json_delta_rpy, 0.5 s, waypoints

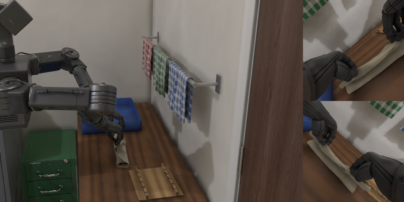R 452 -19 93, 8 12 -99, 99 6 8, 0, tips 14 44 99, 18 51 106, 3 45 104, -10 40 100, -23 43 92. L 487 113 80, 6 -12 -99, -98 19 -9, 0, tips 13 -38 102, 18 -49 105, 3 -49 104, -10 -45 102, -23 -47 91. Base. Camera 205 -1436 781, 26 91 -33, 96 -27 2

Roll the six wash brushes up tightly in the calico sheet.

{"right": {"position": {"x": -3.9, "y": 0.5, "z": -2.4}, "rotation": {"roll": 0.0, "pitch": -0.2, "yaw": -0.1}, "thumb": {"thumb_x": 3.7, "thumb_y": 22.3, "thumb_z": -15.8}, "index": {"index_x": -1.2, "index_y": -25.1, "index_z": -12.1}, "middle": {"middle_x": 0.8, "middle_y": -7.5, "middle_z": -3.7}, "ring": {"ring_x": 0.2, "ring_y": 0.5, "ring_z": 0.3}, "little": {"little_x": 0.1, "little_y": 0.4, "little_z": 0.0}}, "left": {"position": {"x": -3.4, "y": 1.2, "z": -1.6}, "rotation": {"roll": 0.0, "pitch": 0.1, "yaw": 0.0}, "thumb": {"thumb_x": 0.8, "thumb_y": -4.2, "thumb_z": -1.3}, "index": {"index_x": -0.7, "index_y": 4.5, "index_z": -1.3}, "middle": {"middle_x": 0.0, "middle_y": 0.6, "middle_z": -0.2}, "ring": {"ring_x": 0.0, "ring_y": -0.7, "ring_z": 0.0}, "little": {"little_x": 0.8, "little_y": -0.4, "little_z": 0.0}}}
